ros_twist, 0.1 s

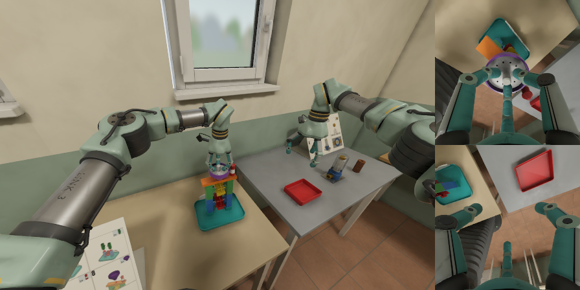R 646 -275 359, 0 1 -100, -36 -93 -1, 102, tips 0 -56 147, 52 30 147, -52 30 147. L 605 68 298, 5 3 -100, 98 21 6, 26, tips 0 19 147, 19 -11 146, -19 -11 146. Base. Head 7 30. Camera 118 10 686, 86 11 -50, 13 -99 0

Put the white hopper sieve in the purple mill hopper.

right_twist: {linear: {x: 0.000, y: 0.000, z: 0.000}, angular: {x: 0.00, y: 0.00, z: 0.00}}
right_gripper: {position: 0.102}
right_thumb: {thumb_x: 0.000, thumb_y: 0.000, thumb_z: 0.000}
right_index: {index_x: 0.000, index_y: 0.000, index_z: 0.000}
right_middle: {middle_x: 0.000, middle_y: 0.000, middle_z: 0.000}
left_twist: {linear: {x: -0.001, y: 0.000, z: 0.043}, angular: {x: 0.00, y: 0.00, z: 0.00}}
left_gripper: {position: 0.027}
left_thumb: {thumb_x: 0.000, thumb_y: 0.000, thumb_z: 0.000}
left_index: {index_x: 0.000, index_y: 0.000, index_z: 0.000}
left_middle: {middle_x: 0.000, middle_y: 0.000, middle_z: 0.000}
cmd_vel: {linear: {x: 0.000, y: 0.000}, angular: {z: 0.00}}
head: {pan: 0.00, tilt: 0.00}
